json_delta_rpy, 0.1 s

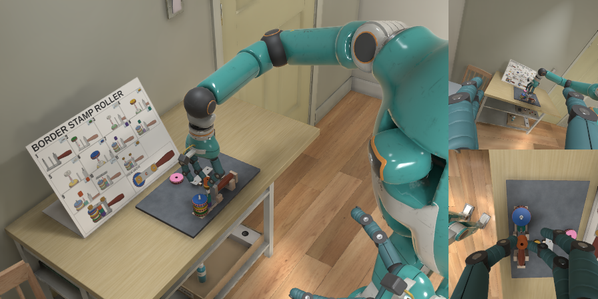R 406 -390 101, 2 -3 -100, 58 -81 3, 24, tips 0 -17 145, 12 36 146, -12 12 147. L 389 162 392, 38 -92 -7, -83 -37 43, 126, tips 0 75 145, 12 -74 147, -12 -74 147. Base. Camera 689 583 993, -26 -74 -62, -93 37 -5

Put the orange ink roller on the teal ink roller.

{"right": {"position": {"x": 1.0, "y": 1.6, "z": -3.2}, "rotation": {"roll": 0.0, "pitch": 0.0, "yaw": 0.5}, "grip": 0.08}}
